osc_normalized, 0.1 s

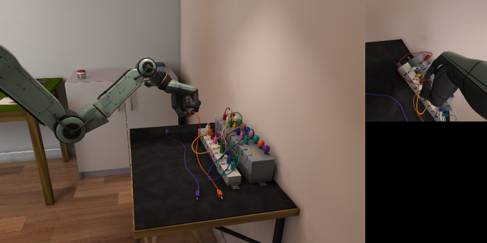R 742 133 126, 23 -29 -93, 97 17 18, 0, tips 22 42 128, 25 67 131, 8 54 76, -14 52 67. Base. Camera 443 -872 529, 24 90 -38, 97 -25 0

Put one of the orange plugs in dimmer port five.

[0.023, -0.080, 0.014, -0.110, -0.025, 0.024, 1.00, -0.003, -0.012, 0.006, -0.002, 0.009, 0.009, 0.000, 0.000, 0.000, 0.000, 0.000, 0.000, 0.000, 0.000, 0.000]
